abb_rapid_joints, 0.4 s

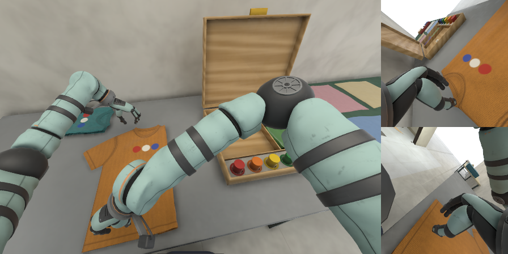R joints 112 15 -92 112 82 -38 40, 249 186 79, -1 3 -100, -21 98 3, 31, tips 13 17 105, 18 61 106, 3 61 105. L joints 66 45 -26 58 121 -106 -30, 625 263 79, -1 3 -100, -20 98 3, 31, tips 12 -17 105, 18 -61 105, 3 -61 105. Torso joints 190. Base. Head 0 35. Camera 183 2 509, 69 0 -72, 0 -100 0
T_ROB_R: MoveAbsJ [111.8,14.7,-92.1,111.8,81.6,-37.8,39.7], vmax, fine, tool0;
T_ROB_R: g_MoveTo 31.4;
T_ROB_R: Set_thumb [12.9,17.1,104.5];
T_ROB_R: Set_index [17.8,61.1,105.6];
T_ROB_R: Set_middle [3.3,61.0,105.4];
T_ROB_L: MoveAbsJ [66.4,45.4,-25.8,57.8,120.9,-106.0,-30.3], vmax, fine, tool0;
T_ROB_L: g_MoveTo 30.9;
T_ROB_L: Set_thumb [12.4,-17.3,104.6];
T_ROB_L: Set_index [17.8,-60.6,105.2];
T_ROB_L: Set_middle [3.3,-61.1,105.1];
Set_torso [189.6];
Set_base [0.0,0.0,0.0];
Set_head [0.0,35.1];

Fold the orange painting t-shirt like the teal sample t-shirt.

T_ROB_R: MoveAbsJ [113.8,8.1,-91.8,104.9,84.9,-38.8,39.4], vmax, fine, tool0;
T_ROB_R: g_MoveTo 31.2;
T_ROB_R: Set_thumb [13.1,16.8,104.3];
T_ROB_R: Set_index [17.9,61.4,105.3];
T_ROB_L: MoveAbsJ [64.3,47.5,-23.5,55.7,123.9,-107.6,-34.1], vmax, fine, tool0;
T_ROB_L: g_MoveTo 31.3;
T_ROB_L: Set_thumb [12.3,-16.9,104.4];
T_ROB_L: Set_index [17.7,-60.6,105.2];
T_ROB_L: Set_middle [3.4,-60.8,105.0];
Set_base [-0.1,0.2,0.0];
Set_head [0.2,35.1];
